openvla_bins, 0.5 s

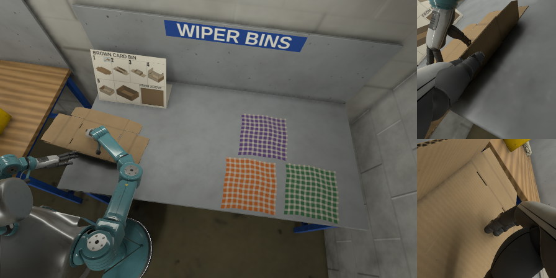R -611 -4 1246, 2 21 98, -93 -35 9, 96, tips 15 -9 123, 21 98 126, 4 106 125. L -750 158 1133, 7 55 83, -68 64 -37, 29, tips 55 -104 74, 27 -143 96, 4 -152 102. Base. Camera 1978, 5 -44 -90

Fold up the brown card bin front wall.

128 128 128 128 128 128 218 129 127 129 128 128 128 128 128 128 135 121 127 123 121 124 80 128 128 128 128 128 128 128 128 128 128 128 128
